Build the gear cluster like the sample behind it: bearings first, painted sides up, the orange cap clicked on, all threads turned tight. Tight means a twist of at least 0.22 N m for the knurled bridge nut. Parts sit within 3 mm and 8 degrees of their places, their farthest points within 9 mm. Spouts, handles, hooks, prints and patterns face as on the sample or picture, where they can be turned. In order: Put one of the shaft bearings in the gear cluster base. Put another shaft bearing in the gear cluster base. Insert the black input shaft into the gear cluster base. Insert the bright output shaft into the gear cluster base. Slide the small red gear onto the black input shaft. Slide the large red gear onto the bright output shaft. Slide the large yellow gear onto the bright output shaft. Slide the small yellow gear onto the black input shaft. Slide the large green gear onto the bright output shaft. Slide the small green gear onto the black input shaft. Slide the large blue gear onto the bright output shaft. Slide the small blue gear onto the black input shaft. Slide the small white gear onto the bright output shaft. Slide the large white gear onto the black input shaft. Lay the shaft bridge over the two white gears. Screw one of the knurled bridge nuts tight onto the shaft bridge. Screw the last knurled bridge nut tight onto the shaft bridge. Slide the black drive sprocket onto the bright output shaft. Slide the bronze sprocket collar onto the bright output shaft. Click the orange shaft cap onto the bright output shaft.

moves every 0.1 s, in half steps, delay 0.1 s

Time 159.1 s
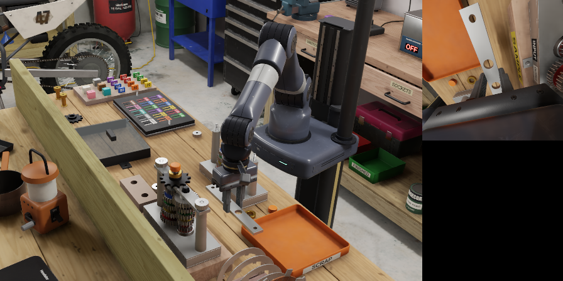C529 R521717554501600499414500449029e550623625

R503440591
R503440591
R502440590
R502440590
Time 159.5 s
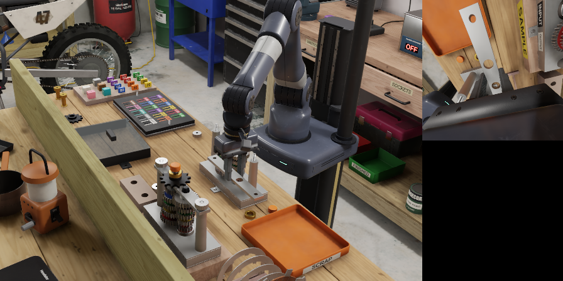C529 R522705573501600499414500449029e555611643

R502440590
R503438591
R503440591
R503444593
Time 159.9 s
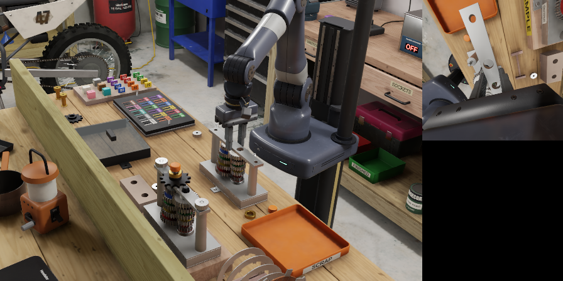C529 R522694590501600499414500449029e562603661

R502454589
R501492566
R500530539
R499534517
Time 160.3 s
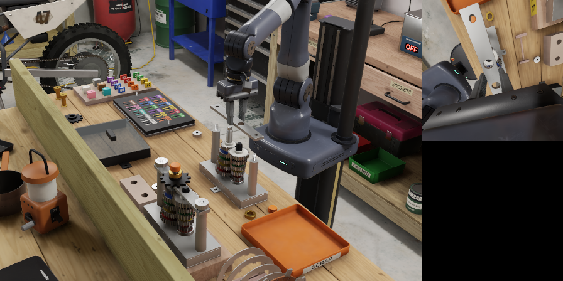C529 R523689607501600499414500449029e568601672

R500516504
R499504502
hold
hold
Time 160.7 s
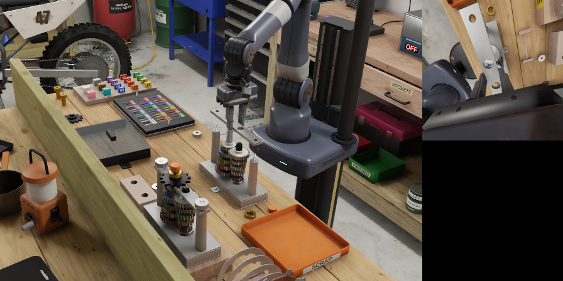C529 R523692608501600500414501449029e568601671

hold
hold
R500500500
hold
R500500500
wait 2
R499512502
R499524502
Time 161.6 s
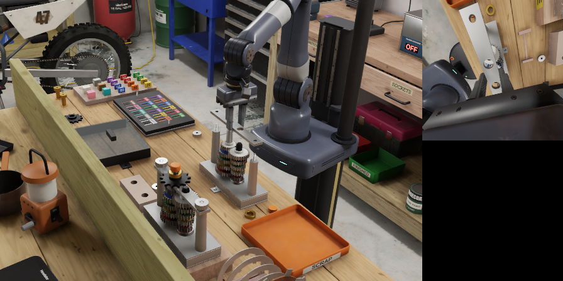C529 R523693607501600500414500449029e567601670

R499530502
R500528500
R501526503
R499522502
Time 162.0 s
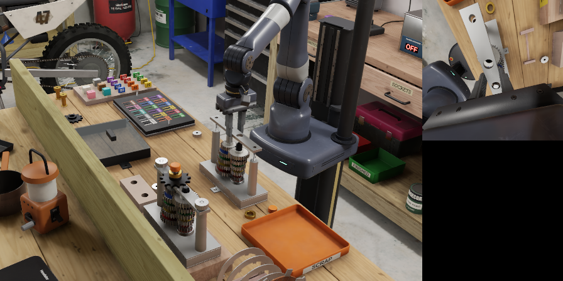C529 R523699607501600500414501449029e565602668

R499520502
R499522502
R500524500
R502522501
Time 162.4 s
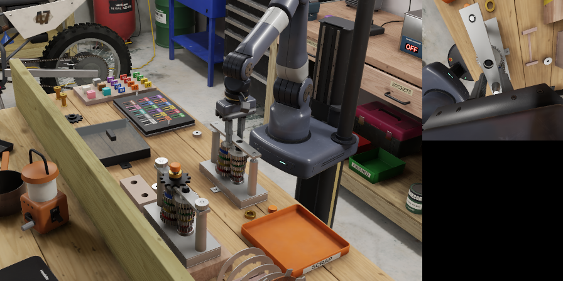C529 R522704608501600500414501449029e564602666

R501514503
hold
hold
hold
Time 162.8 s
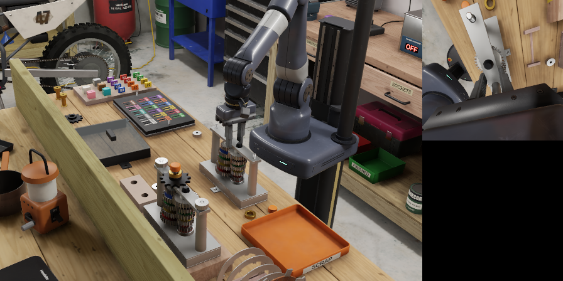C529 R523707608501600500414501449029e563602665

R500500500500498500510
hold
hold
R499498502
R499486502
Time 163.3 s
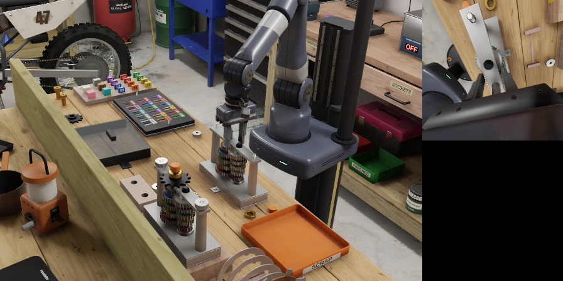C529 R523707607501600500414501448039e563602665

R499466502
R497440501
R496416500500498500500
R481420498500490500505
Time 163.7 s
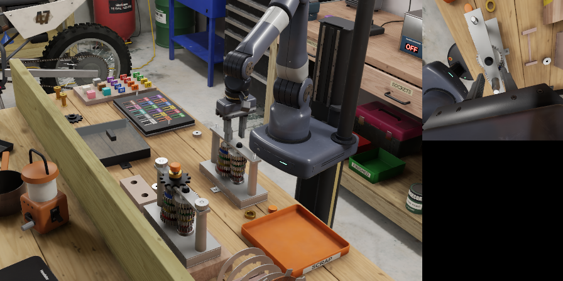C529 R522698607501600500415500448039e567601670

R457444494501478498500
R439484490501468498500
R431526489500466500500
R430554491499464502500
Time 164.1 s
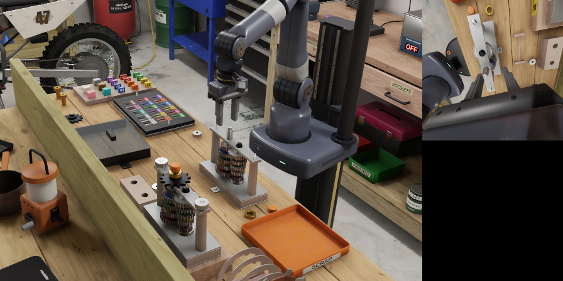C529 R512689606501600500425501433044e561603665

R432564492500464500500
R431566489500464500500
R432566490497464501500
R431568489497464501500
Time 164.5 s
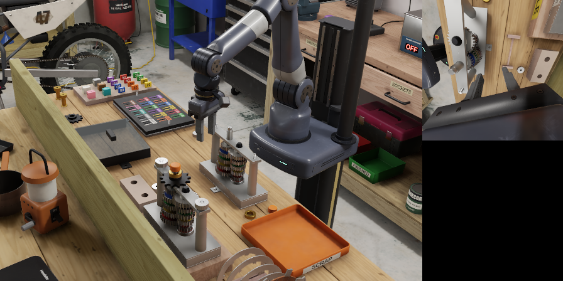C529 R495705603501600500449500414044e548608655

R432568490499464502500
R432568490499464502500
R430568491499464502500
R432564490499464502500
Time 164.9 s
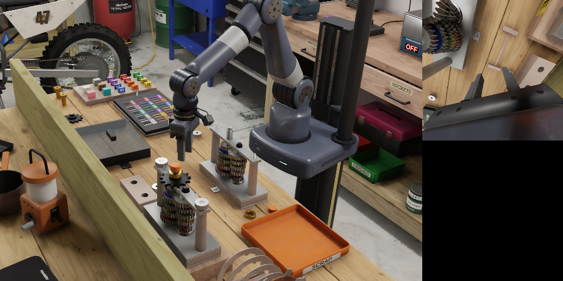C529 R482718601501600500471500404044e534617647

R432566490499464502500
R439560490500468500500
R449548493500474500500
R467530496499482502500
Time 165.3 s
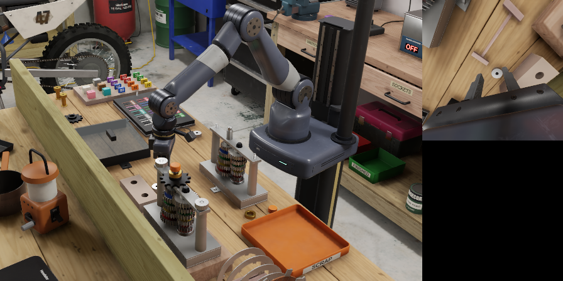C529 R468732598501600500495500400044e522628641

R485516500
R496504500499498502500
hold
hold
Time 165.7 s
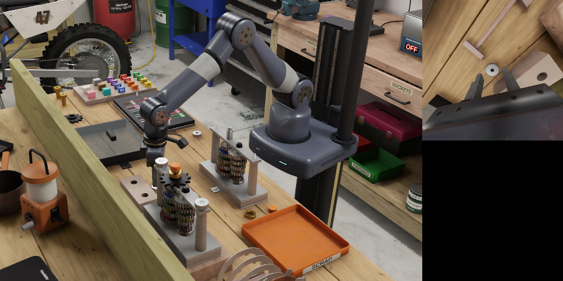C529 R465735597500600500501500400044e520630640

hold
hold
hold
R503496503
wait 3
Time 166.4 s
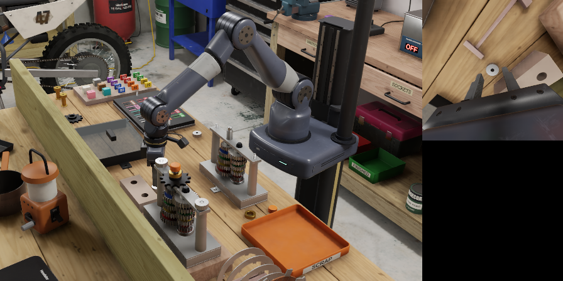C529 R465735598500600500501500400044e521629640

R501516503
R501534503
R502538501
R502530501498500499500
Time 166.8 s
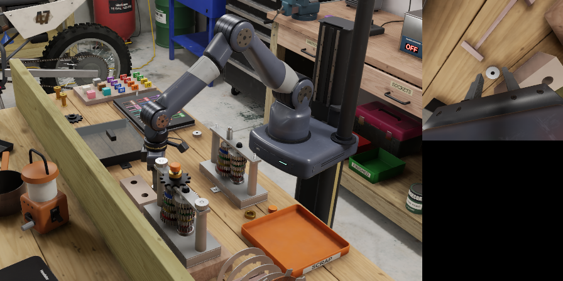C529 R465741598500600500501500400044e519632639

R502518501
hold
R501498503
R501498503500500500460
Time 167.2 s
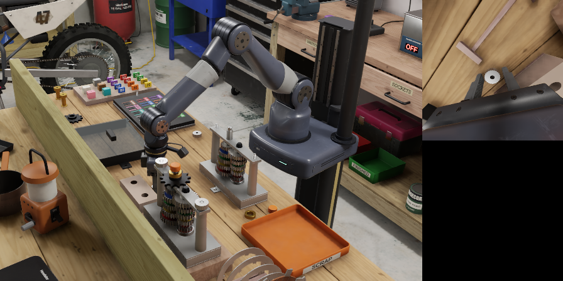C529 R465743598501600499501499400044e518633638

R501498503500500500460
R501498503500500500462
hold
hold
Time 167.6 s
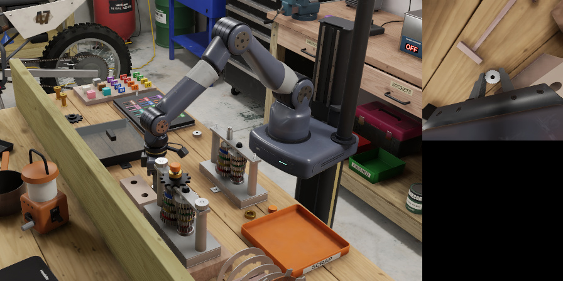C529 R465743598501600499501499400031e518633638

R502498501
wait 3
R501476503
R504450502500498500500
R518424499500494500500
R537414495500490500500
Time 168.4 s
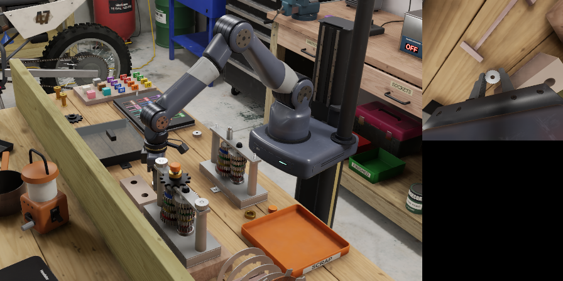C529 R466736598501600499502499400031e522628640

R561422490500482500500
R580440487500474500500
R592448484500470500500
R597450484500470500500
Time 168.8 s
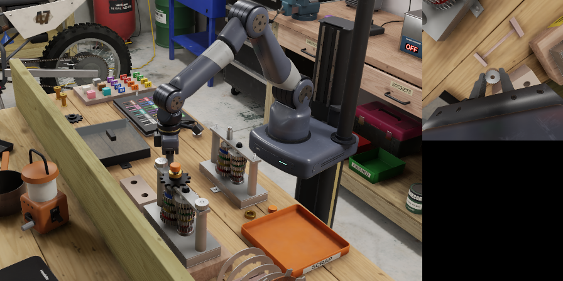C529 R480721595500600499518499402031e535617644

R596452486501470498500
R595454487499470497500
R596452486499470497500
R597452484500470500500
